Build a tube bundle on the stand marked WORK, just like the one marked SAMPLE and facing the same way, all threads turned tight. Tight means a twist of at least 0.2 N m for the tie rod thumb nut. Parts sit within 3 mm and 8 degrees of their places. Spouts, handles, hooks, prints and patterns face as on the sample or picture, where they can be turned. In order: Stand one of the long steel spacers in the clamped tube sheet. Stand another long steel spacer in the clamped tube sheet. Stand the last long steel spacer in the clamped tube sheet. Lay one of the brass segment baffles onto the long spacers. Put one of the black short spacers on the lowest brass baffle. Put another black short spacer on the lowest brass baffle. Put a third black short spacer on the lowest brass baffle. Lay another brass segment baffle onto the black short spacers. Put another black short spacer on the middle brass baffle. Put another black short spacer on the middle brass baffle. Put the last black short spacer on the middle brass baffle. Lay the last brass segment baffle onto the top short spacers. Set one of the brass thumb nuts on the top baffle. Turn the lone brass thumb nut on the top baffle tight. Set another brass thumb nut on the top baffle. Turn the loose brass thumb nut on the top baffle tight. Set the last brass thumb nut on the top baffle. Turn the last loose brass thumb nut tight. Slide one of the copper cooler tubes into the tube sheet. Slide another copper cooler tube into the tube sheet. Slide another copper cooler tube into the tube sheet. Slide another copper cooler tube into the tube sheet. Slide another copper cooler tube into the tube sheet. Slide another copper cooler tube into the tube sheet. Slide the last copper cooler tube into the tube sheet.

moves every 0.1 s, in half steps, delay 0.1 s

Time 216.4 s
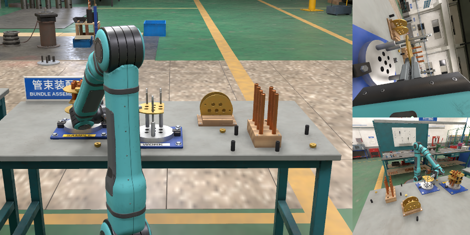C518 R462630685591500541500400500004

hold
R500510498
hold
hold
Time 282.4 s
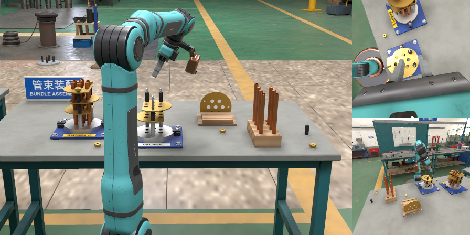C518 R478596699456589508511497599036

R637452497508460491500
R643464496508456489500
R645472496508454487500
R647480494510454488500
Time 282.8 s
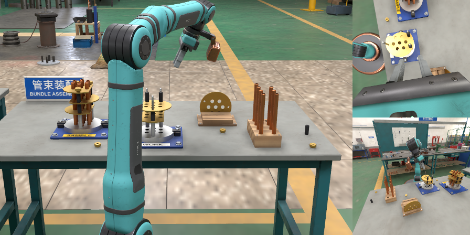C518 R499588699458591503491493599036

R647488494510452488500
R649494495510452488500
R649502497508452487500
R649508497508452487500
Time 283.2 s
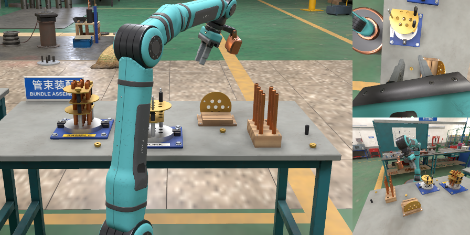C518 R522585698464593498466489593036

R649514497508452487500
R647518496510452488500
R647524496510452488500
R645528496510452488500
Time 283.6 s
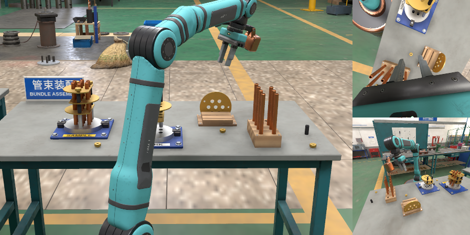C518 R546587698471596494442488581036

R645532496509452485500
R645538496509454485500
R643544498509454485500
R641548497510454488500
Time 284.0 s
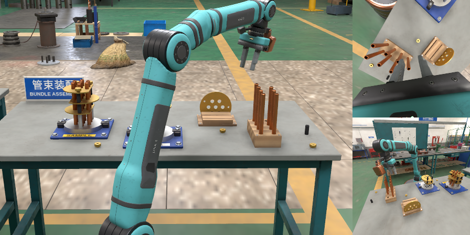C518 R569592698480598493423488562036

R637554497510452488500
R635558496510452488500
R633562498510452488500
R631568497508454487500
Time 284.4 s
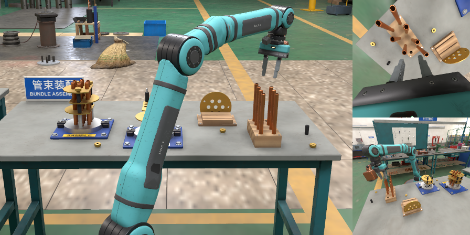C518 R591601698488599494409491539036

R627572497508456487500
R621580496508460487500
R616586497508464489500
R607594495506472491500
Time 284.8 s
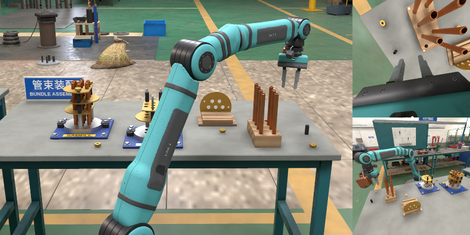C518 R612612698495600497401495516036

R594604497505478493500
R574614495503486494500
R552612495503490496500
R527596495
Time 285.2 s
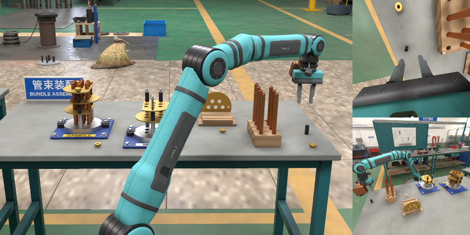C518 R628629698499600499400499502036

R513572496
R502540498
hold
R498504498
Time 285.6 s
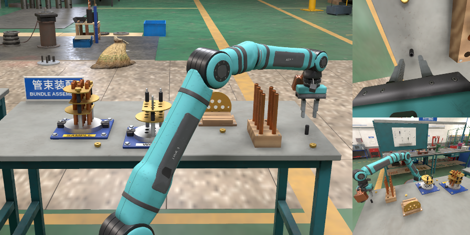C518 R631642698500600500400500499036

hold
hold
R498512498
R498530500
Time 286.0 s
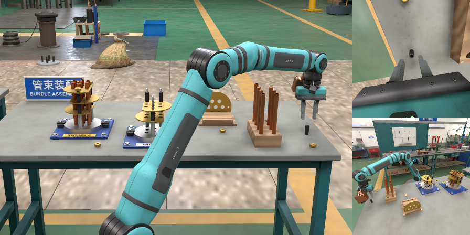C518 R631643698500600500400500499036

R498546500
R498554500
R496546497
R498534498
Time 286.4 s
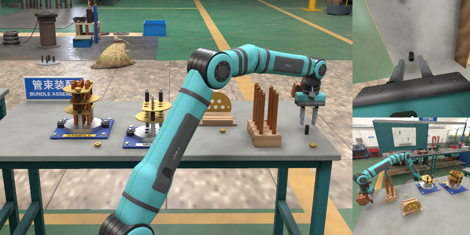C518 R631651698500600500400500499036

R498518498
hold
hold
R498498498500500500464
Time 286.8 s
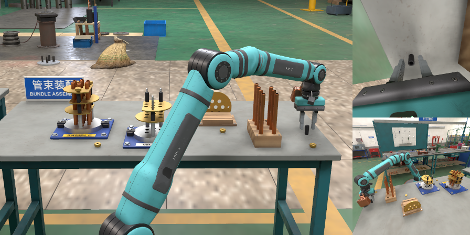C518 R631654698500600500400500499036

hold
hold
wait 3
R498476498
R498452498
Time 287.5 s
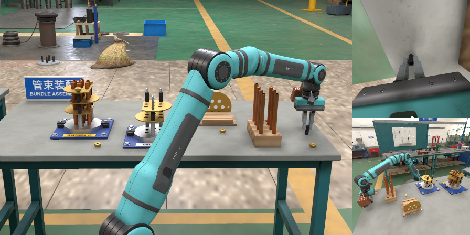C518 R631654698500600500400500499014

R493416495
R486388489
R474368485
R461362479
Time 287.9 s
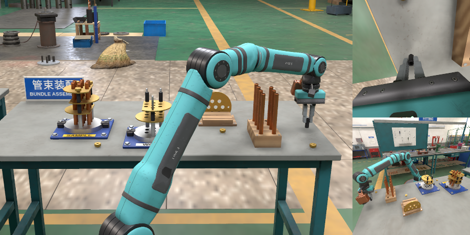C518 R630644697500600500400500499014

R447364476
R436368472
R422374470
R410382467
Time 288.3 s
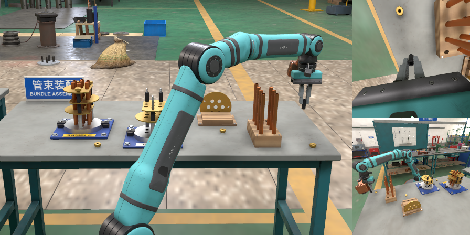C518 R623623694500600500400500499014

R398394469
R390404470
R379414470
R374426469
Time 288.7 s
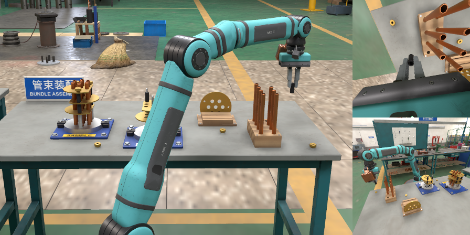C518 R611608690500600500400500499014

R367436472
R363446473500498502500
R358456474500492502500
R356464476500486502500
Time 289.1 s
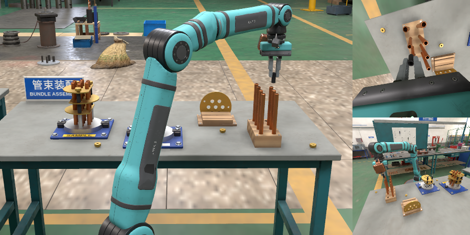C518 R588596686500600500400500499014

R354472477500480500500
R354478477502476500500
R353486479502474500500
R353492479502474502500
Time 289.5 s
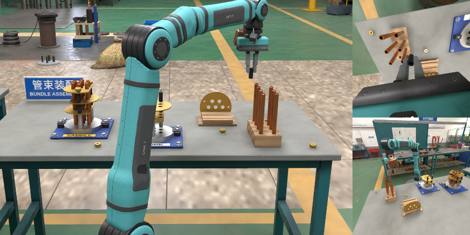C518 R565591683500600499401500490014

R351498481500474502500
R351502483500474502500
R351506483500476500500
R353510483500478500500
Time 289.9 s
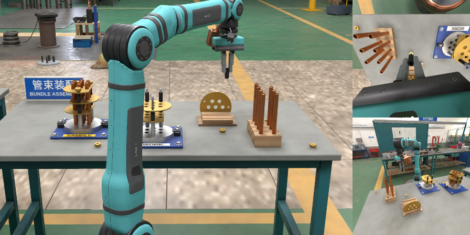C518 R542591680500600500403500475014

R353512483
R353516483
R353518481502496502500
R353522481
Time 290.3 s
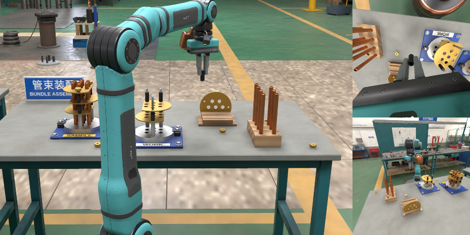C518 R518593678501600499406501466014

R353522479
R355524480
R358526478
R364526477
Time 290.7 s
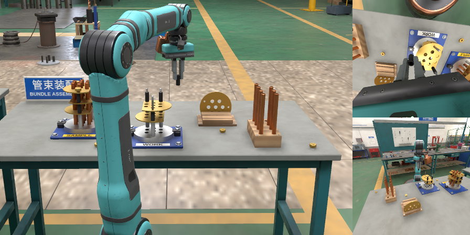C518 R495597675501600500406500465014

R390528478
R420526481
R455518488
R479510494
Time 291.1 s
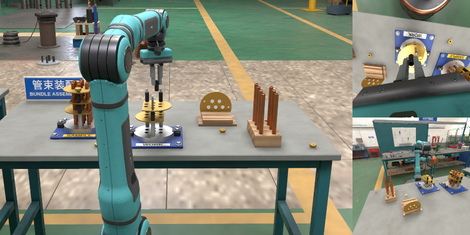C518 R477601672500600500406500465014

hold
hold
hold
hold
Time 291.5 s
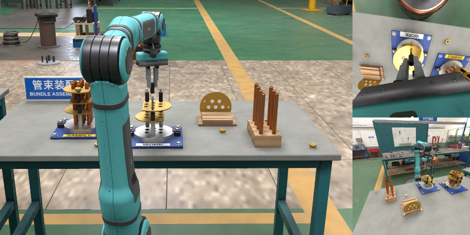C518 R474603672500600500406500465014

R500504498
R500510500
R500518500
R500524500
R500534498
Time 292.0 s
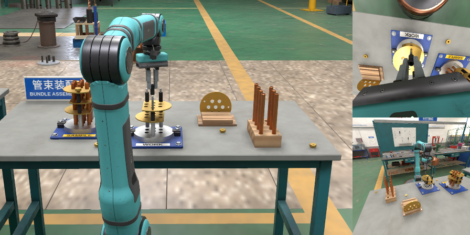C518 R474605672500600500406500465014

R499544496
R499556496
R500564498
R500556498
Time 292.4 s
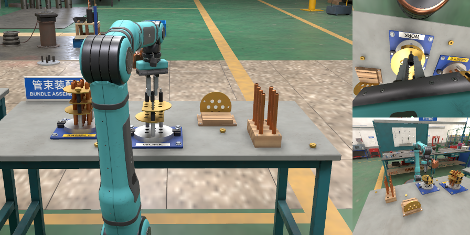C518 R474611672500600500406500465014

R500542498
R500524498
hold
R500502498
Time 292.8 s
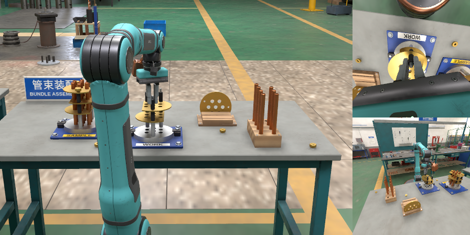C518 R474619672500600500406500465014

hold
hold
R500500498500500500512
hold
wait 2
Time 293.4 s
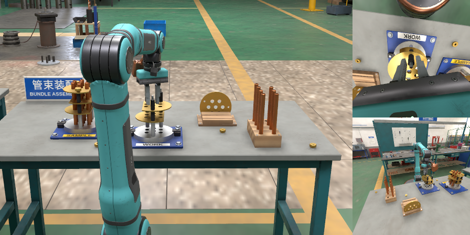C518 R474619672500600500406500465026

R500484498
R500464498
R502434500
R507402505500498500500
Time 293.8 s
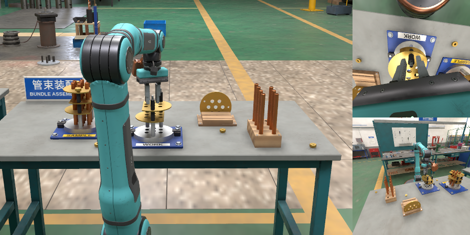C518 R474618672500600500406500465026

R526390525502492502497
R551402552505484507500
R573432576506474509500
R591466592510464514500
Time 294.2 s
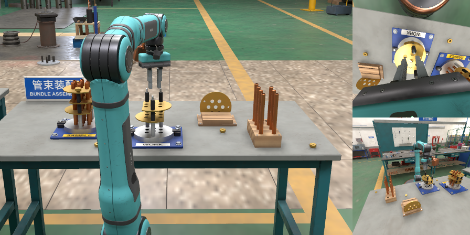C518 R477603675498600501407499462023

R596494597511458516500
R598514597513454517500
R596524597513454517500
R596530597513452517500
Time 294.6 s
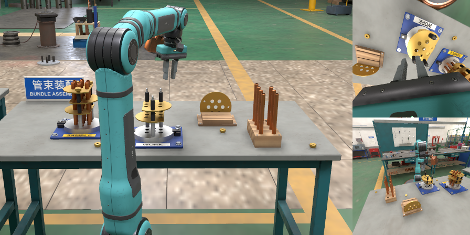C518 R490599688491599504416495446023

R595534595513452517500
R593538592513452519500
R591540592513454519500
R591540592513454517500
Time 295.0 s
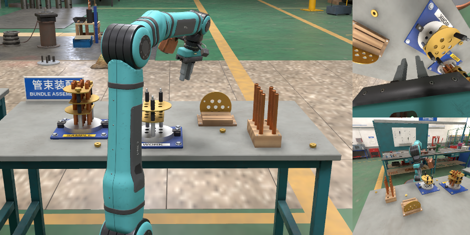C518 R507605706478597507436491423023

R591540592513454517500
R591540590513452517500
R591540590513452519500
R592540588513454519500
